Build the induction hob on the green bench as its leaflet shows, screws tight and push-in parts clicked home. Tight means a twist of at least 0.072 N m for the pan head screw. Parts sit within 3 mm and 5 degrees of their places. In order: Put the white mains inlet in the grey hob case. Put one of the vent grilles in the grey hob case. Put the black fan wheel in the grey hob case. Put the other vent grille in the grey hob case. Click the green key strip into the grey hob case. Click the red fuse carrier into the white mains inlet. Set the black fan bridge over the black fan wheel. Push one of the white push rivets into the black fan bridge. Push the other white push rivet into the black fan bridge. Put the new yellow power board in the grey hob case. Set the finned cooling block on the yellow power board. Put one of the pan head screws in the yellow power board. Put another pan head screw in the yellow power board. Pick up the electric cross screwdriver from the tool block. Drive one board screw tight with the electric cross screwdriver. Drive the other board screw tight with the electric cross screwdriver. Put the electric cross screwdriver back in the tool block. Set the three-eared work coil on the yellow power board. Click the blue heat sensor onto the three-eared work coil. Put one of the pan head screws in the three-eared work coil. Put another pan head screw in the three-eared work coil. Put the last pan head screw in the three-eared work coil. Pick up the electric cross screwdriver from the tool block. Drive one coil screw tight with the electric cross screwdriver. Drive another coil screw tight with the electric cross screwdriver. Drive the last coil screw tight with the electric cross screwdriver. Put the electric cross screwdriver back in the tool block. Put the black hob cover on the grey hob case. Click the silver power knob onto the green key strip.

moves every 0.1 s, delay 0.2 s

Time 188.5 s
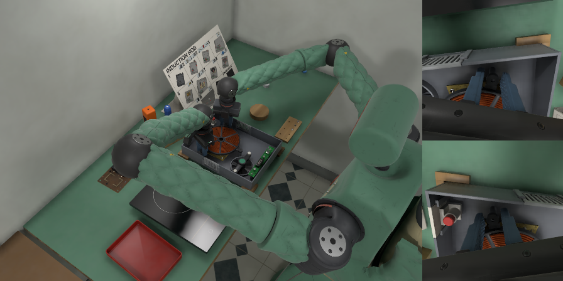C548 R515808551500600500597500477027e633743595 L489808513500600500441500581031e451692408

R522467520500487500500 L489446502
R535476534500481499503 L478442506500499500508
R543484542500476499500e548494502 L465444510
R546490544500472500500e551496500 L457449513500499500508
R547494545500469500500e551500497 L450455513
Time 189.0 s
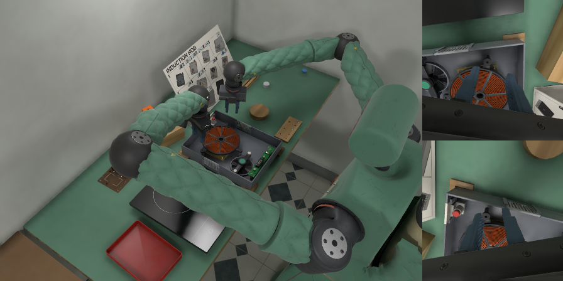C548 R525795562500600500600500498031e650737596 L483784515500600500440500580042e453681400

R547497544500466500500e549502495 L448458514500499500508
R547498545500463499505e546502494 L446461515
R547500544500462499504e543503493 L446464516500499500505
R548501545500460500500e542503491 L445471516
R547501545500459500503e540502490 L449479514
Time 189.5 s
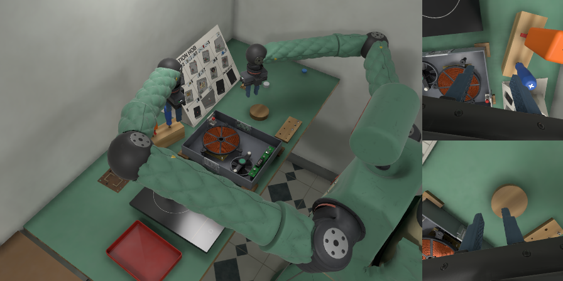C548 R549793586500600500584500554030e678737593 L457762522500600500439500579063e453679398

R547501545501458500500e536502489 L463496510
R548502545501457500503e533502489 L477509505
R547502544500457500500 L491514502
R546502544500458500500 L498510499501500501504
R547504544501459500500
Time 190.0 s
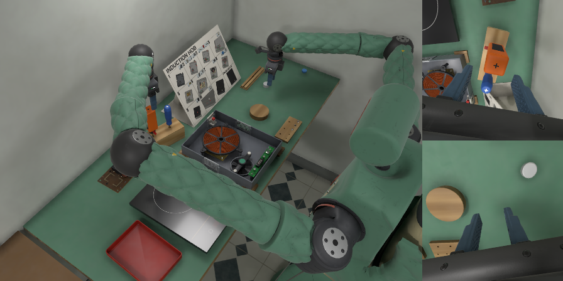C548 R573795610500600500526500597037e700737587 L437759528501600499439501579063e453683403

R547504544501460500503 L500501498
R547505545501462500500 L500499499500500500497
R545506544500465500500
R547508545500467500500
R546510543501469500500
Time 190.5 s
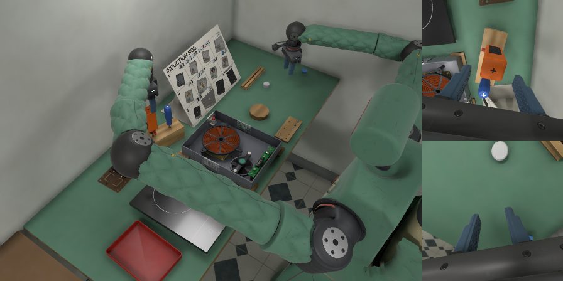C548 R597798634500600500457500590040e714738580 L437761528500600500439500579067e452684403

R544515541501473499500
R539519537501478499505
R527522525501485500500e496501503
R514522512501491500500
R504516504501495500500
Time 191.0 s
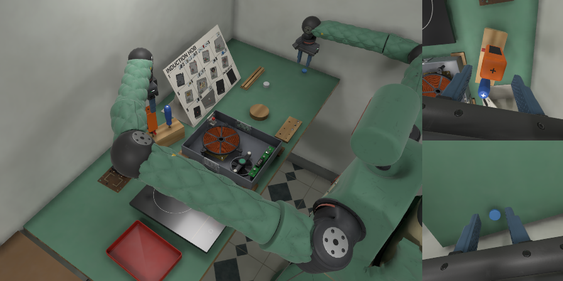C548 R618806655500600500420500561040e719739577 L437761528500600500439500579064e452684403

R500510500500498500497
R500503498
hold
hold
R500498499
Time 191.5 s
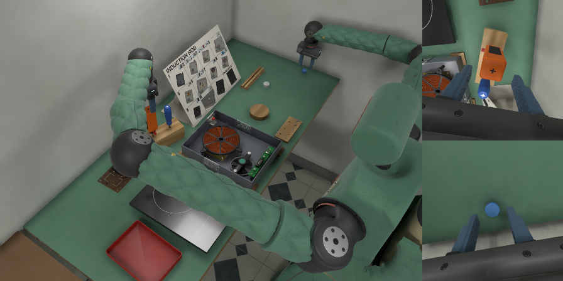C548 R621813657500600500417500555042e718739577 L437761528500600500439500579064e452684403

hold
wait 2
R500503498
R499507498
R499509498
R499507499
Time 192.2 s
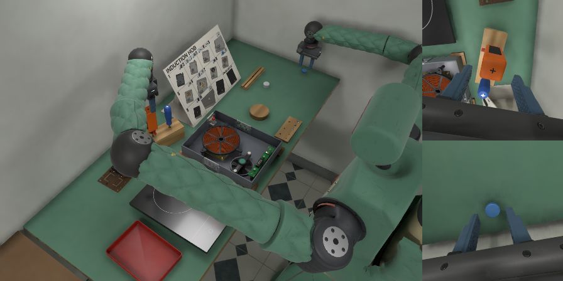C548 R620815657500600500417500556042e718740578 L437761528500600500439500579064e452684403

R500506499
R500504499
R501502499
hold
R500498498
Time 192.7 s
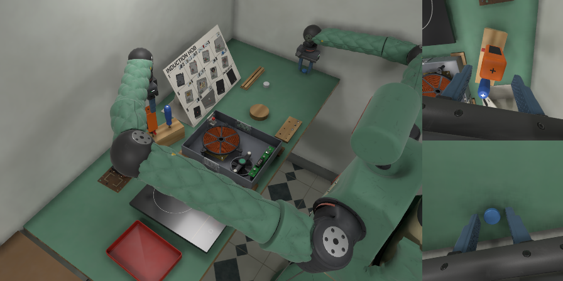C548 R620819657500600500417500556042e717740578 L437761528500600500439500579064e452684403

R500497498501500500460
R500497499501500500460
R500498499500500500460
hold
R500498499500500500475
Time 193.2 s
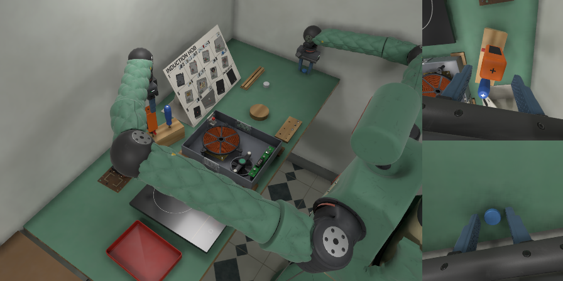C548 R620819657500600500417500556032e718740578 L437761528500600500439500579064e452684403

hold
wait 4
R498486496
R494475491
R482469477
R469470462
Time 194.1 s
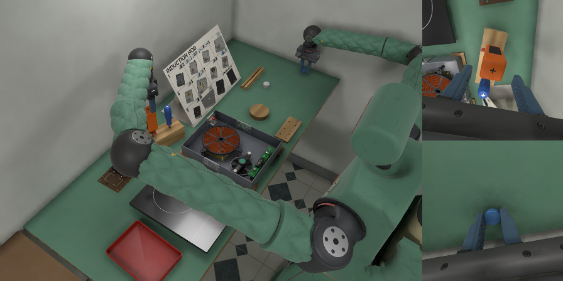C548 R619816657500600500417500556025e718740578 L437761528500600500439500579064e452684403

R460475453
R457481450e483499511
R456485449e479498513
R455486448
R455487447
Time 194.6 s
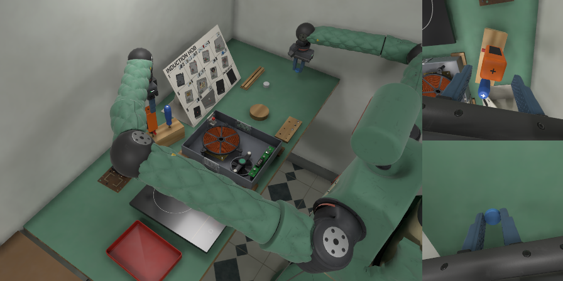C548 R602804636500600501417500556025e715738580 L437761528500600500439500579064e452684403

R455488446
R455489448
R455489447e463499517
R455489448e460498517
R455490447e456498517
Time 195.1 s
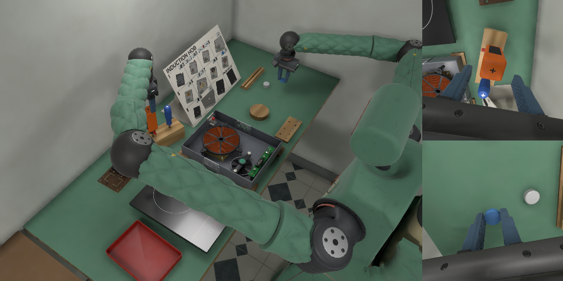C548 R577798607500600500417500556025e702738586 L437761528500600500439500579064e452684403

R455492447e452499517
R455491448
R455491447
R456492448
R456493447e441500512
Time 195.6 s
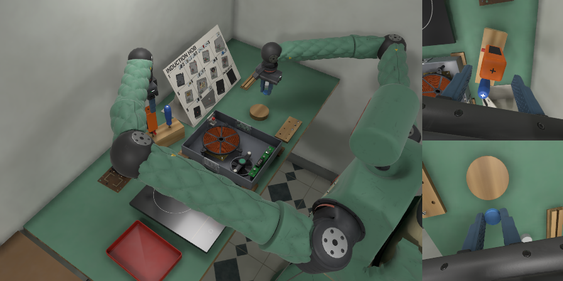C548 R554794580500600500417500556025e680737593 L437761528500600500439500579064e452684403

R455494446e437497508
R455494447
R455496447
R455498447
R455501446e431503497
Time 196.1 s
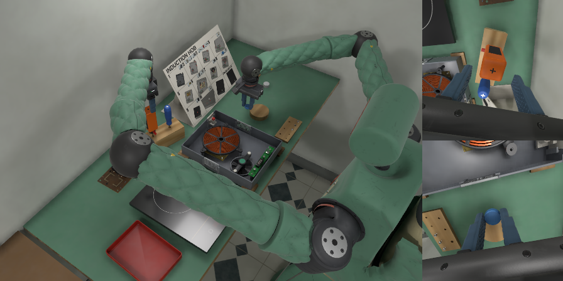C548 R531792553500600500417500556025e650736596 L437761528500600500439500579064e452684403

R457506449e434503494
R460511453
R472519466
R484522479
R494519492
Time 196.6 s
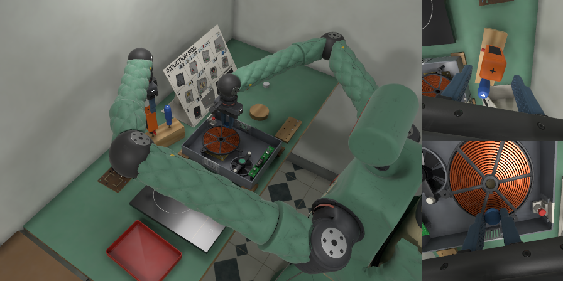C548 R512796530501600500417500556025e620738593 L437761528500600500439500579064e453684403

R499511498
R501504500
hold
hold
R500499499
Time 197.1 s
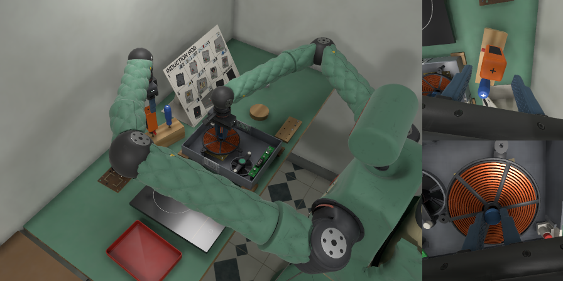C548 R509803527500600500417500555025e617741592 L437761528500600500439500579064e452684403

R500501499
R500503499
R500504499
R500504499
R501505499
R501505499
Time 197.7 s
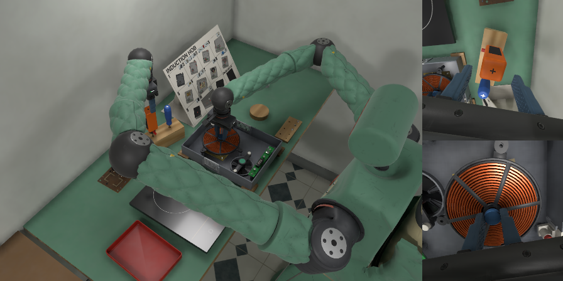C548 R509805527500600500417500556025e617742592 L437761528500600500439500579064e452684403

R501505499
R500504499
R500505499
R500506499
R500507499
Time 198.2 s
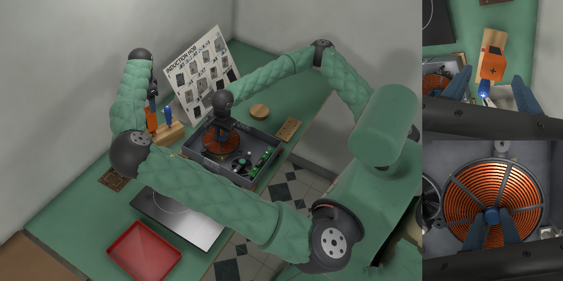C548 R509807527500600500417500556025e617744592 L437761528500600500439500579064e452684403

hold
hold
hold
R500502499
R500499499500500500514
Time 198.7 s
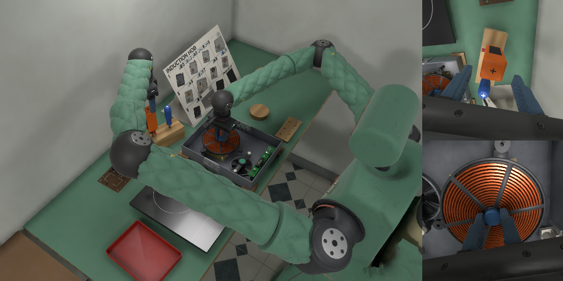C548 R509808527500600500417500556025e617744592 L437761528500600500439500579064e452684403

R500499499500500500509
hold
hold
hold
hold
hold
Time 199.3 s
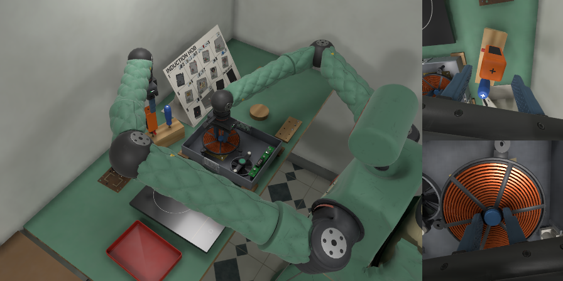C548 R509808527500600500417500556034e617744592 L437761528500600500439500579064e452684403

R501487499
R503476499e499490500
R512466502e510485503
R525464506500500500503e521484505
R542473511e539490507
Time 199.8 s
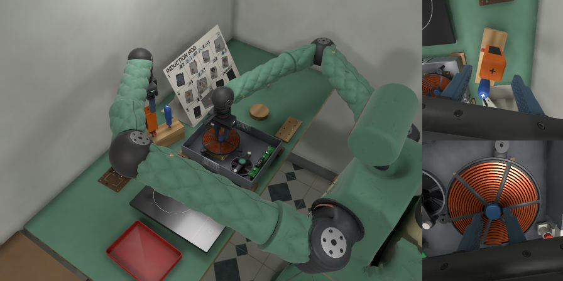C548 R511800528500600500417500556034e619739592 L437761528500600500439500579064e452683403

R555483514500500500496
R561492517
R564499517500500499495
R562502516500500499500
R563504516e569503496
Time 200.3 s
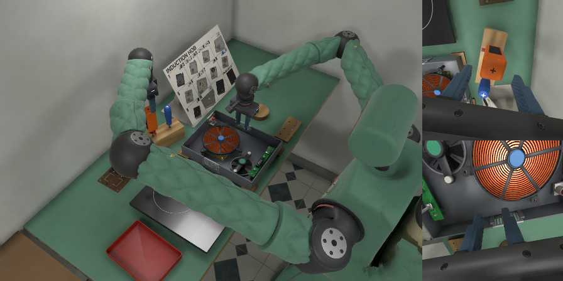C548 R537792536500600500417499555026e648736596 L437761528500600500439500579064e452684403

R562506516e570502492
R562507516500500499496e571503488
R561510516e570505484
R561513516
R555519514
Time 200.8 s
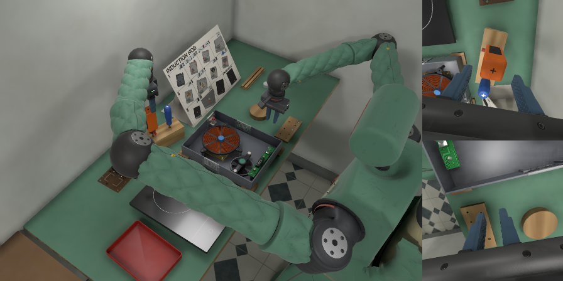C548 R570796545500600500417500555022e687737591 L437761528500600500439500579064e452684403

R548525512
R532528508
R514524503500500500503
R503518500
R500511499
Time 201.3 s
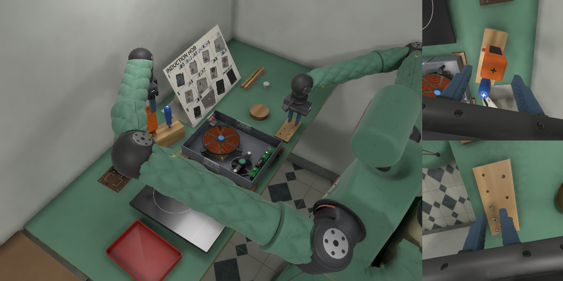C548 R590810551500600500417500555022e711741582 L437761528500600500439500579064e452685403

R500504499501500500496
hold
hold
hold
hold
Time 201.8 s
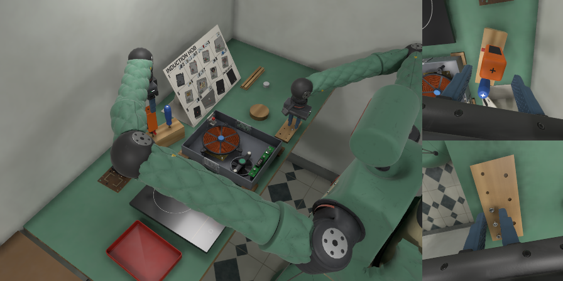C548 R590812551500600500417500555021e711742581 L437761528500600500439500579064e452685403

R500499499
hold
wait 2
R500503498
R500508497
R500510497
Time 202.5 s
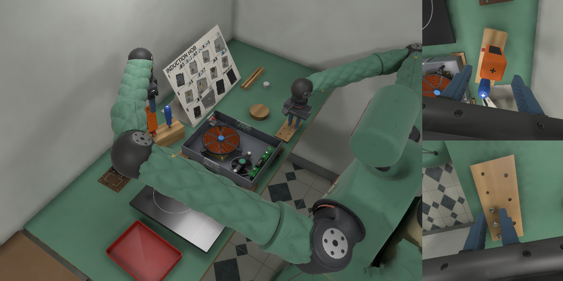C548 R590813551500600500417500555021e711742582 L437761528500600500439500579064e452685403

R500508498
R501506499
R501505499
R500503499
hold
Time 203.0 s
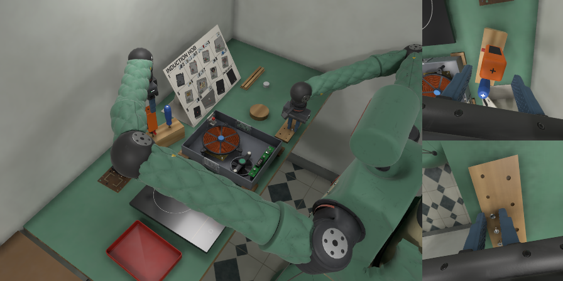C548 R590818551500600500417500555021e710743582 L437761528500600500439500579064e452685403

hold
R501498498500500500479
hold
hold
R500499499
hold
